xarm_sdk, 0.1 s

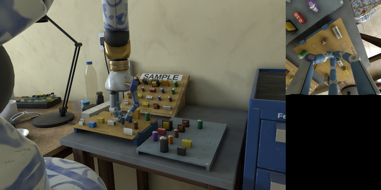R 506 133 47, -1 0 -100, -50 87 0, 8, tips 0 -12 146, 10 6 146, -11 6 146. Base. Camera -13 -245 277, 84 49 -24, 49 -87 -5
arm.set_servo_cartesian([505.9, 132.7, 47.2, 179.7, -0.4, -150.0])
arm.set_gripper_position(48)
arm.move_thumb(0.0, -12.3, 145.8)
arm.move_index(10.0, 5.8, 146.3)
arm.move_middle(-10.7, 5.8, 146.1)
base.move(0.0, 0.0, 0.0)

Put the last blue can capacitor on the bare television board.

arm.set_servo_cartesian([506.0, 132.8, 45.5, 179.8, -0.5, -151.0])
arm.set_gripper_position(0)
arm.move_thumb(0.0, -5.1, 142.4)
arm.move_index(-0.3, -0.1, 140.7)
arm.move_middle(-1.5, -0.2, 141.0)
base.move(0.1, 0.0, 0.0)
